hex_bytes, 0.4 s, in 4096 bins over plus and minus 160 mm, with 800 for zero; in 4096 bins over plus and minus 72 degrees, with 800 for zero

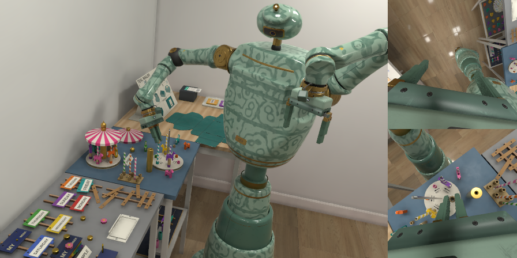R -83 805 1578, 42 86 -30, -59 0 -81, 14. L 377 446 1021, 0 100 0, -65 0 76, 110. Base. Camera 948, 4 42 91, 99 -11 0

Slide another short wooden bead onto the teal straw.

75280493B800800800E8B800800800800800800000800800800
